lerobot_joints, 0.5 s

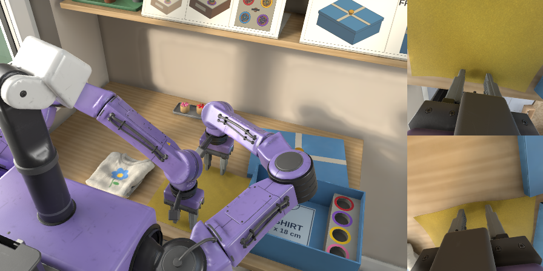R joints 108 34 68 92 -47 -93 82, 535 -140 21, 0 0 -100, -2 -100 0, 41. L joints 132 -13 64 99 -28 -66 106, 311 -135 20, 0 0 -100, -2 -100 0, 40. Torso joints 566. Base. Camera -247 -410 841, 71 28 -64, 38 -93 1
{"right_j1.pos": 108.3, "right_j2.pos": 34.3, "right_j3.pos": 67.7, "right_j4.pos": 92.1, "right_j5.pos": -47.2, "right_j6.pos": -93.3, "right_j7.pos": 82.5, "right_grip.pos": 44, "left_j1.pos": 132.4, "left_j2.pos": -13.4, "left_j3.pos": 64.5, "left_j4.pos": 99.1, "left_j5.pos": -28.3, "left_j6.pos": -66.1, "left_j7.pos": 105.5, "left_grip.pos": 43, "t1.pos": 566.0, "forward.pos": 0.0, "left.pos": 0.0, "turn_left.pos": 0.0}

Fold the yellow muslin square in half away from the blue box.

{"right_j1.pos": 107.5, "right_j2.pos": 34.1, "right_j3.pos": 67.2, "right_j4.pos": 92.0, "right_j5.pos": -48.3, "right_j6.pos": -92.0, "right_j7.pos": 82.1, "right_grip.pos": 44, "left_j1.pos": 131.8, "left_j2.pos": -14.1, "left_j3.pos": 63.7, "left_j4.pos": 99.0, "left_j5.pos": -29.1, "left_j6.pos": -64.9, "left_j7.pos": 105.3, "left_grip.pos": 43, "t1.pos": 566.0, "forward.pos": 0.0, "left.pos": 0.0, "turn_left.pos": 0.0}
